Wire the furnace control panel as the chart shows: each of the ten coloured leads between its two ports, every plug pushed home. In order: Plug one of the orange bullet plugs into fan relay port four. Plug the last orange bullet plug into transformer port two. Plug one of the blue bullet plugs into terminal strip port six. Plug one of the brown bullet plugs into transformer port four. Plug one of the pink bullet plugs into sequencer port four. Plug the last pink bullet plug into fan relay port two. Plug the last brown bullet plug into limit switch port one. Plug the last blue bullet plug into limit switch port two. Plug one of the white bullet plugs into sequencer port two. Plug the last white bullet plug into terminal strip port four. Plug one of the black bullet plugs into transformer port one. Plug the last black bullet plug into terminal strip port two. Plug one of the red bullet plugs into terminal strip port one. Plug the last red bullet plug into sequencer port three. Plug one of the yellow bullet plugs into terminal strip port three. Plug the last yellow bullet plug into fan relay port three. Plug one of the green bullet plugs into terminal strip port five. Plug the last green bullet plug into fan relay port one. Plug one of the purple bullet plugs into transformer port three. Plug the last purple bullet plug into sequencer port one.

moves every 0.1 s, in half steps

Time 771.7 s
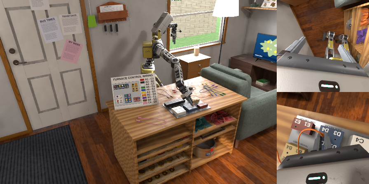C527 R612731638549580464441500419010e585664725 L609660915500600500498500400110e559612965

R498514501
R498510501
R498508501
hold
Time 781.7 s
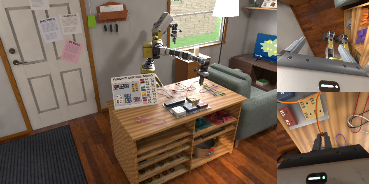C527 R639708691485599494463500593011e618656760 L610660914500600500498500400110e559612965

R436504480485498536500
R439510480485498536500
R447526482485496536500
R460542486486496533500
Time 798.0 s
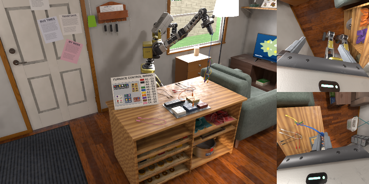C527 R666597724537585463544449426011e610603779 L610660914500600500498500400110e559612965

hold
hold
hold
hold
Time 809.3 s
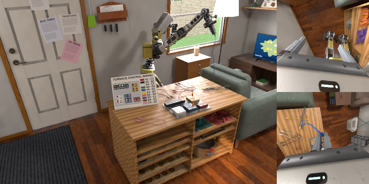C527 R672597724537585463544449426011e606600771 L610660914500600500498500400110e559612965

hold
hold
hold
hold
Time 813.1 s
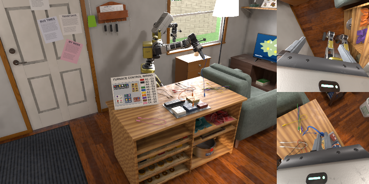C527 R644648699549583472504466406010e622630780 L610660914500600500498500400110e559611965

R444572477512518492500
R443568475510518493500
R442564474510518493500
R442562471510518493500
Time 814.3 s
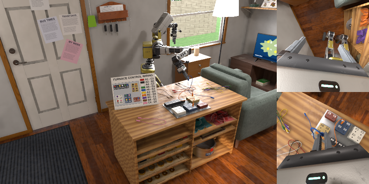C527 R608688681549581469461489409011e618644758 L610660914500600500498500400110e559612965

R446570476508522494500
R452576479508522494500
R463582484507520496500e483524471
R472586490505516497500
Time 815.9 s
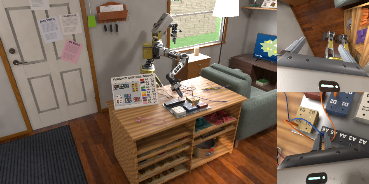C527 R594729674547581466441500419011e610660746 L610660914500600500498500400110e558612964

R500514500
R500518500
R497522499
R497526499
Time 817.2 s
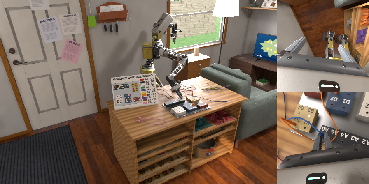C527 R594732674548580465441500419010e610663746 L610660914500600500498500400110e558612964

hold
hold
hold
R500500500500500500500
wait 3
R500500500500500500514
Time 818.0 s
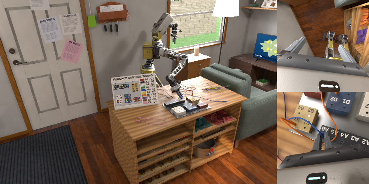C527 R594732674548580465441500419010e610663746 L610660914500600500498500400110e558612964

R500500500500500500509
hold
hold
R498492501501500502500
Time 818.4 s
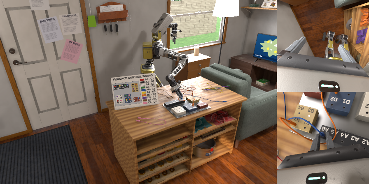C527 R594732674548580465441500419019e610663746 L610660914500600500498500400110e558612964

R488464508502500503500
R480432513502500503500
R478408517
R478402517500498500500e511456505
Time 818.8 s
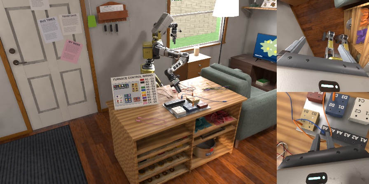C527 R590716677547582466441500419019e612657748 L610660914500600500498500400110e558612964

R481416515497492502500e506464501
R485434510493482504500
R492452506490474507500
R493464504486470512500
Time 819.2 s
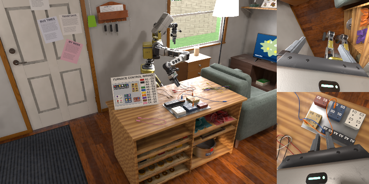C527 R587703679548581468454492412019e612653747 L610660914500600500498500400110e558612964

R493470504483468514500
R497474502484472513500
R498484501491484508500
hold
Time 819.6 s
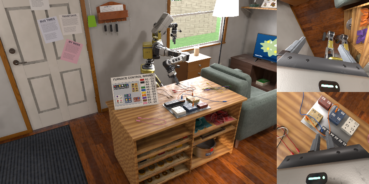C527 R586698680547582468470481407019e612655748 L610660914500600500498500400110e558612964

hold
R500500500500498500500
R498488501493488507500
R495476503486478514500e503494505
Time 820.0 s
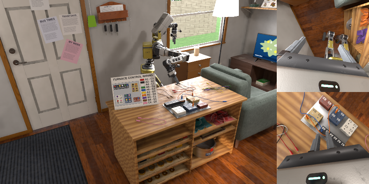C527 R586697680546583468476476406019e612655748 L610660914500600500498500400110e558612964

R490474507482476519500e510482512
R485478510481476522500e508494512
R483484514481476522500
R479490516480478525500
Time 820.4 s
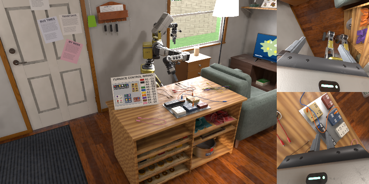C527 R582692682538585463498461408019e614655750 L610660914500600500498500400110e558612964

R478496517482480527500
R476498518482480527500
R478500517482482527500
R477500515482482527500
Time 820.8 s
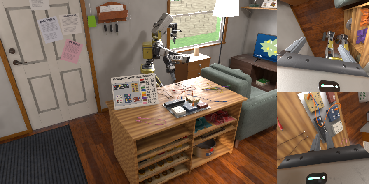C527 R578692686527585456520450416019e615663756 L610660914500600500498500400110e558612964

R478500517483484528500
R476502518484484530500e495552529
R478502517484484530500e491558530
R477500515484484530500e492552532
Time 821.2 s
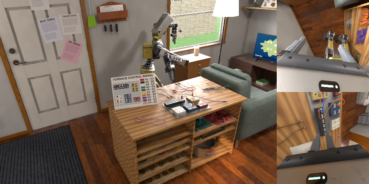C527 R572692690514584447541446426019e614674762 L610660914500600500498500400110e558612964

R478502517485484532500e492546534
R478506517485484532500
R480516513487484530500e483560543
R485522510487484530500e460582545
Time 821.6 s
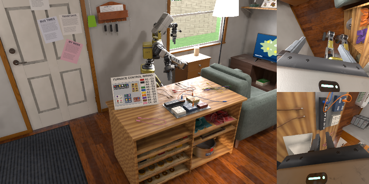C527 R568694693504580440560450437019e611685770 L610660914500600500498500400110e558612964

R488526508488482529500e439596545
R492530506488482529500e425596547
R493532504490480528500e415588546
R495532503491478530500e406580546
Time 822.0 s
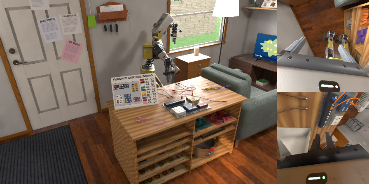C527 R566701694495573432580462453019e596705780 L610660914500600500498500400110e558613964

R495532503493476529500e399568543
R497534502492476527500e394558539
R497534502493474526500e389548532
R498534501495472525500e385538526
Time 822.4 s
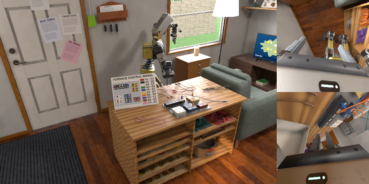C527 R565708695493568427593478471019e573718788 L610660914500600500498500400110e558613964

R498534501498470523500e392524521
R498526501500478514500e431512515
R500512500499490506500
hold
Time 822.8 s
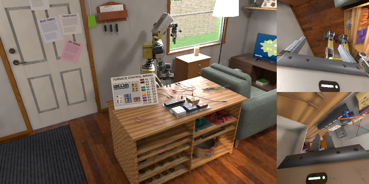C527 R565712695496567425598487483019e558721791 L610660914500600500498500400110e558612964

hold
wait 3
R494500502
R484504501502500503500
R481502496501500504500e474502493
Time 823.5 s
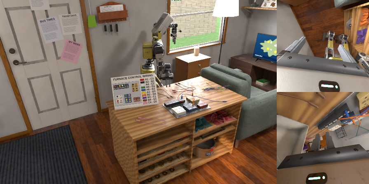C527 R564712695496567426598487483019e557721791 L610660914500600500498500400110e558612964

R490494488493498504500e460502490
R497488481487494506500e448502491
R498486479484490508500e437500491
R500486478483488507500e426496489
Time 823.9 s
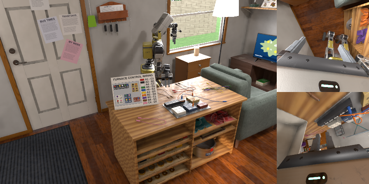C527 R562711691496561421599491488019e546722789 L610660914500600500498500400110e558613964

R505486478483486507500e416490486
R510490482484484508500e409482486
R513496487486480507500e405474486
R513504491487478506500e402468486
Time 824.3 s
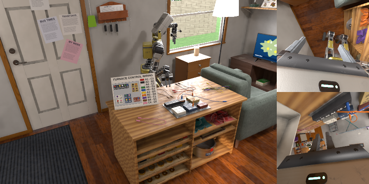C527 R564708687503551414600496501019e527718786 L610660914500600500498500400110e558612964

R515512497492476506500e404460485
R514518503496476505500e407452482
R511524509499478503500e412444484
R507530514502478503500e419442486
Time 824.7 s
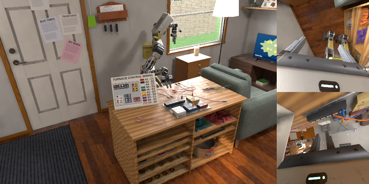C527 R567712688516547413598500518019e507708782 L610660914500600500498500400110e558612964

R502534518505480504500e428440485
R496536519509482503500e438440486
R494534521511484502500e448442486
R493532522508488502500e457448490
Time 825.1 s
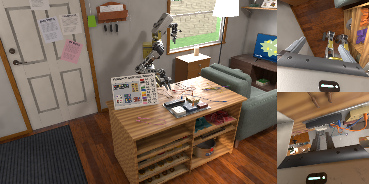C527 R566720692526553419595501531019e494696779 L610660914500600500498500400110e558612964

R492526520508490502500e467458490
R491520515508494502500e476466492
R494514509506496501500e484476494
R496508505
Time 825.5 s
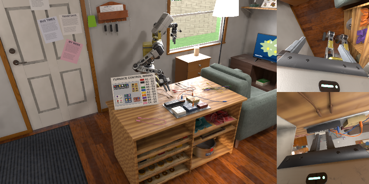C527 R565724695529557423593500536019e488688777 L610660914500600500498500400110e558612964

hold
hold
hold
R500516500500500500538e509516513
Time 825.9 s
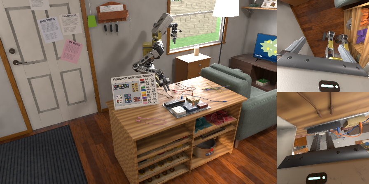C527 R564725696530557423593500536019e488688778 L610660914500600500498500400110e558612964

R500532500e519532526
R500532500e517528522
R500520500e509514511
R500510500e503504505
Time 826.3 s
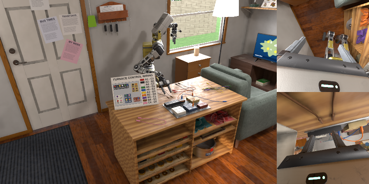C527 R564731696530557423593500536057e491693782 L610660914500600500498500400110e558613964

Re501502502
hold
hold
hold
hold
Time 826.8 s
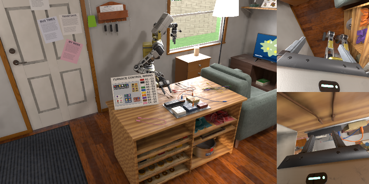C527 R564731696530557423593500536057e491693782 L610660914500600500498500400110e558613964

R502518499500492500467
R503536498500486500500
R503542498500484500500
R504538499500486500500
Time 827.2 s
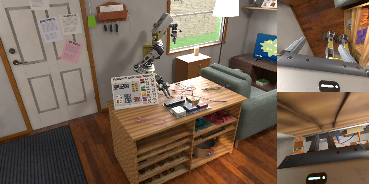C527 R565738695537557427589500545024e490692780 L610660914500600500498500400110e558613964

R503530501
R501522502
R500512500
R500506500500498500500
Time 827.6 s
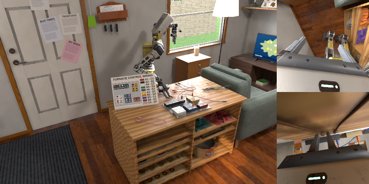C527 R565742695538557427589500546024e491693780 L610660914500600500498500400110e558613964

R500502500
hold
hold
R500500500500500500475
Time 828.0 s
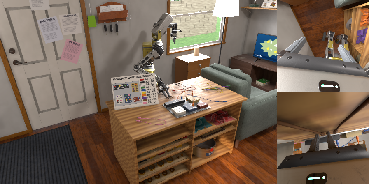C527 R565742695539557428588500547022e491692780 L610660914500600500498500400110e558613964

hold
hold
hold
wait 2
R500468500499508503500e502504506
